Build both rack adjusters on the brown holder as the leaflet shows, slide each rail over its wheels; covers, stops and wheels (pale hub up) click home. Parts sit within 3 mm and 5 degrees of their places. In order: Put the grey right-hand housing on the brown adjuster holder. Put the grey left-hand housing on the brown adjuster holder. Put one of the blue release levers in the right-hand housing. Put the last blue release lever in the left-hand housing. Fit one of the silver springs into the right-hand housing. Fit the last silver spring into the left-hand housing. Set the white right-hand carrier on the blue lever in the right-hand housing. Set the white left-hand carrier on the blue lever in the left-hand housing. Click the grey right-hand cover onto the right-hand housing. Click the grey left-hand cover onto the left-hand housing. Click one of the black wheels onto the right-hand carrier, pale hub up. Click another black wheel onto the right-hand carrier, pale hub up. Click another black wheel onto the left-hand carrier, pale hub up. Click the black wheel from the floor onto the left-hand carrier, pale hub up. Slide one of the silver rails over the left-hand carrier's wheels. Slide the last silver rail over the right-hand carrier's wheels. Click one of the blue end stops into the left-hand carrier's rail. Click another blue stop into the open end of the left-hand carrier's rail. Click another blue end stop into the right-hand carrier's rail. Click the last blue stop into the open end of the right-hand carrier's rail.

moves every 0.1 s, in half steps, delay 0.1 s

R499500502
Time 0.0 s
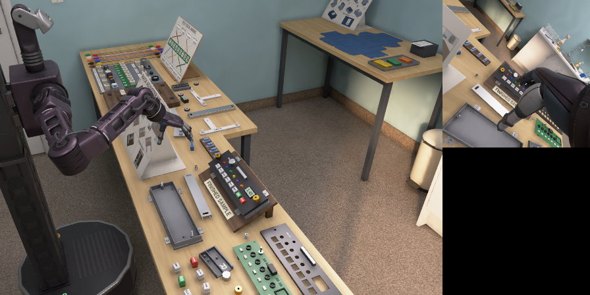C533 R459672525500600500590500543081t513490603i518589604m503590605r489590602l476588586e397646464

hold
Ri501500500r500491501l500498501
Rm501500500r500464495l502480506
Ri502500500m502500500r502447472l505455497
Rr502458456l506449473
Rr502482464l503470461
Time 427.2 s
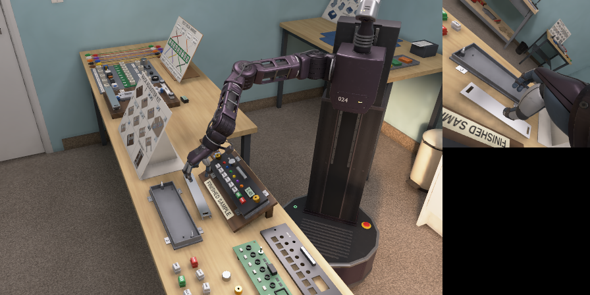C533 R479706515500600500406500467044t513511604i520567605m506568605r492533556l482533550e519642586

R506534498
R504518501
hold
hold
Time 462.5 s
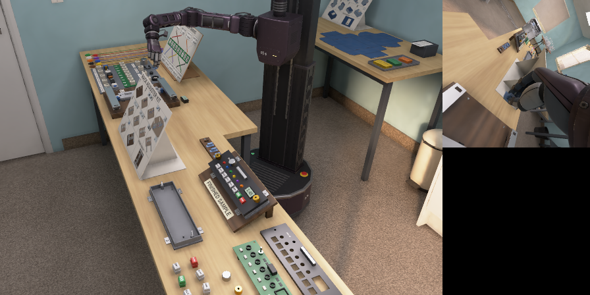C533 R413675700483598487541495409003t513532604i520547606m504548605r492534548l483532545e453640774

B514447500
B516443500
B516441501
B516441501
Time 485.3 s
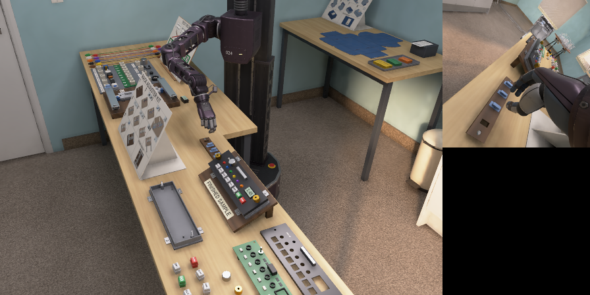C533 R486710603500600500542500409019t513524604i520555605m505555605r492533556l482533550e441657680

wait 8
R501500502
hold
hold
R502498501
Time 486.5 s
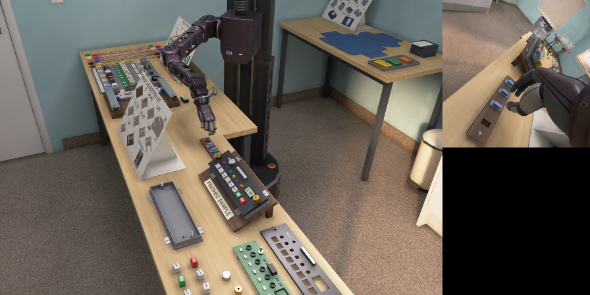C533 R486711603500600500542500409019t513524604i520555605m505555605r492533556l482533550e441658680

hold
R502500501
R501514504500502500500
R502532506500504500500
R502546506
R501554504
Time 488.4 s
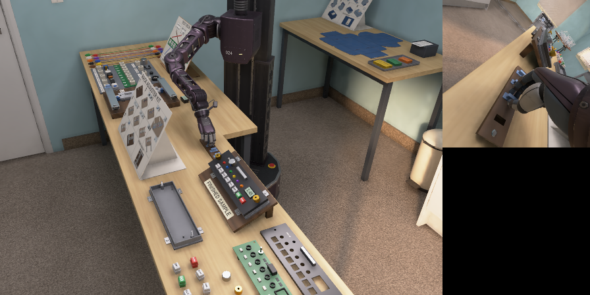C533 R486726604500600500540500408007t513529604i520548606m505548605r492533556l482533550e444667681

Rt500501500i499499500m500499500
Rt501509497i498496498m500497498r500500498l500500499
Rt502517493i498492496m499493496r500500497l501500498
Rt502521491i498489495m499490495
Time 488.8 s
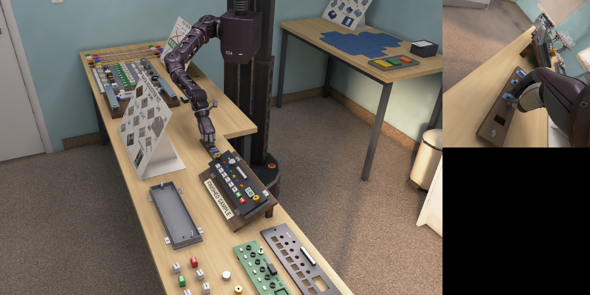C533 R486726604500600500540500408004t513531604i520547606m505547605r492533554l482533549e444667681

Rr500500497l501500498
Ri497488495m499489494l500500498
Rr500500498l500500498
Rr500500498l500500498
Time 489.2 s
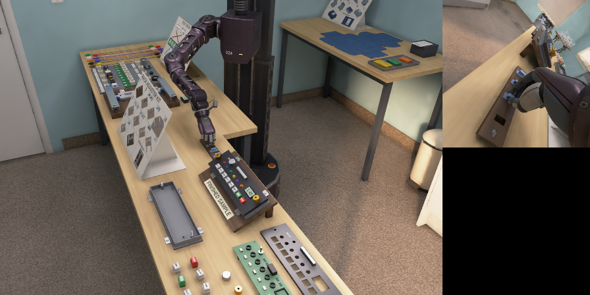C533 R486726604500600500540500408003t513531604i520546605m504547605r492533552l482533547e444667681

hold
Rm501490495r500500498l500500498
hold
Rl501499501
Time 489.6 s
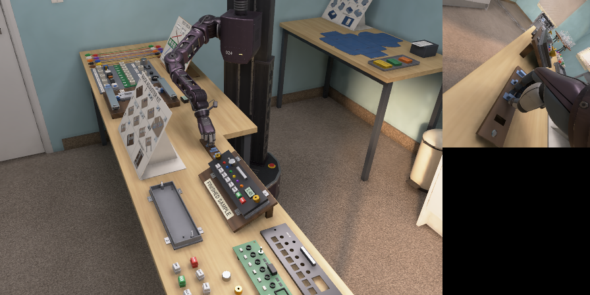C533 R486726604500600500540500408003t512531604i519546605m506547605r492533549l482533544e444667681

Rr499501499
Rl501499501
hold
Rt503520491
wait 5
R502476501
R501450504
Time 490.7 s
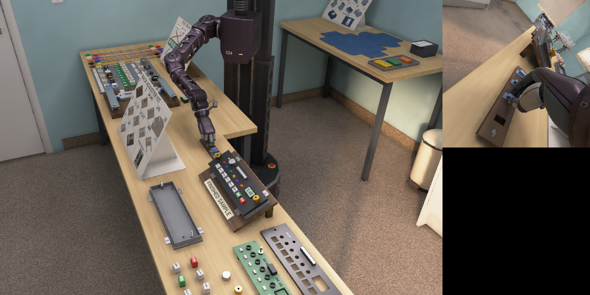C533 R486726604500600500540500408003t513531604i519547605m506547605r492534549l483532545e444667681

R497424511e472452504
R489410526
R471416554
R454432579
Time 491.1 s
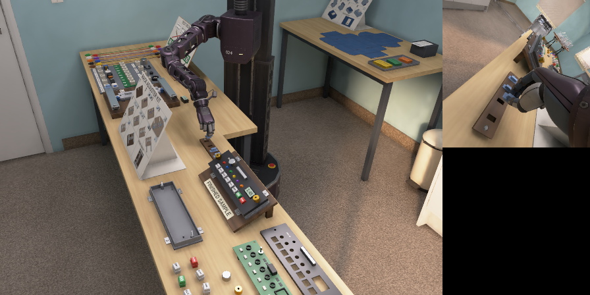C533 R484710607500600499540499408003t513531604i519547605m506547605r492534549l483532545e434656685

R443460599
R438480606
R439494610502500499500
R438500611e432490606
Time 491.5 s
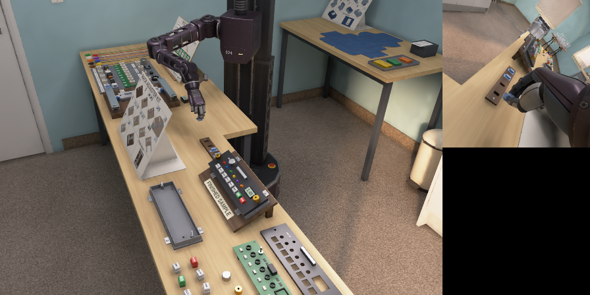C533 R471703627500600499540499408003t513531604i519547605m506547605r492534549l483532545e417653703

R438502611e440486612
R438500611
R435500610502500499500
R432500604
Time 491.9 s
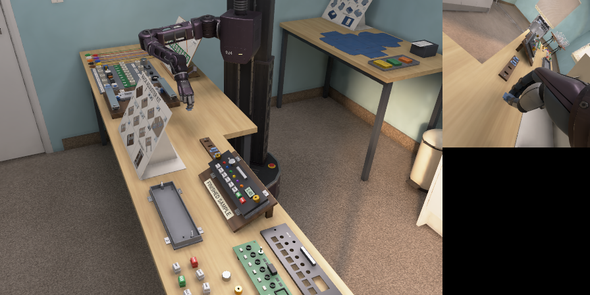C533 R458703650500600499540499408003t513531604i519547605m506547605r492534549l483532545e406651728

R419500595
R406502580
R394502561
R388500544500500500500
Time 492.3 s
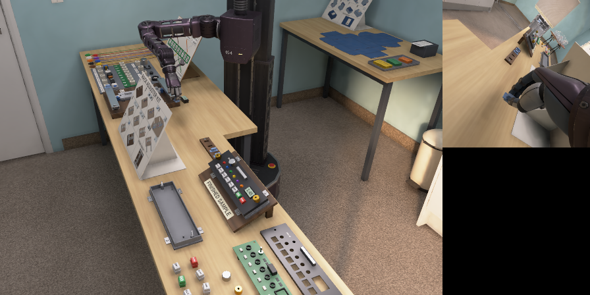C533 R443703667500600499539499408003t513531604i519547605m506547605r492534549l483532545e404648748

R380500525
R377500512
R374500504
R374500502
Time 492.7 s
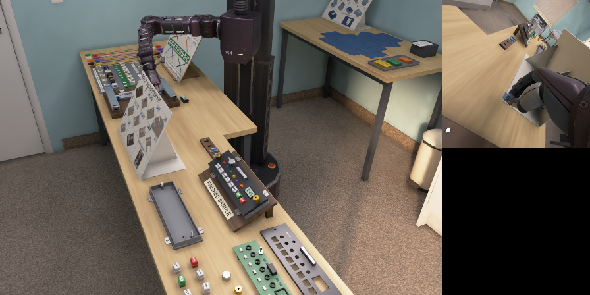C533 R414703674501600499539499408003t513531604i519547605m506547605r492534549l483532545e405646759

R376498501
R378498501e494502464
R384498501e495502452
R388500500
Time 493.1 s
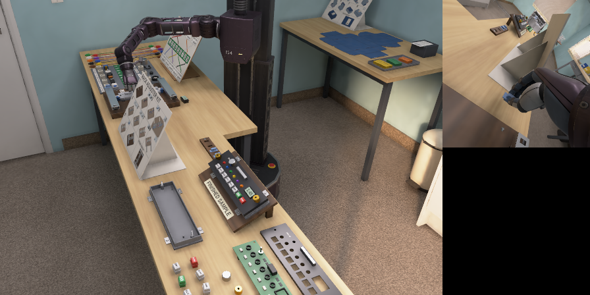C533 R391703675501600499539498408003t513531604i519547605m506547605r492534549l483532545e405647755

R405506502501500502500
R426514502
R459524501501500502500
R485530500
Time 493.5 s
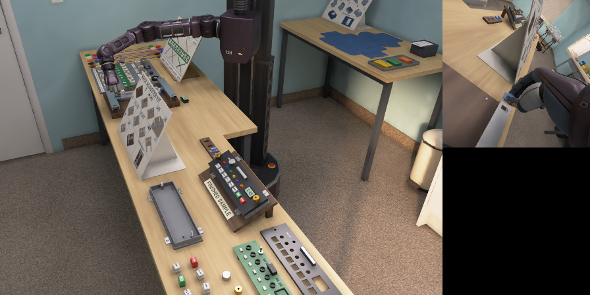C533 R370704675501600498539498408003t513531604i519547605m506547605r492534549l483532545e404649742

R500520500
hold
R504500499
hold
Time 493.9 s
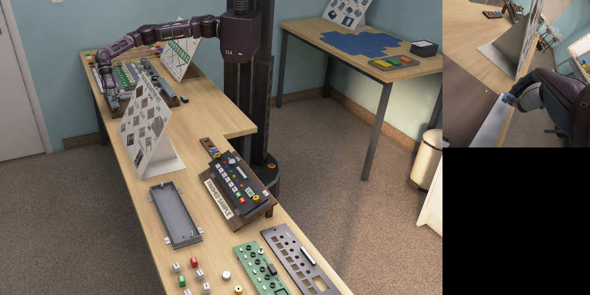C533 R368708675501600498540498408003t513531604i519547605m506547605r492534549l483532545e405652739

hold
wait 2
R502500499498500501500
R502504499496502501500
R502508499496502501500
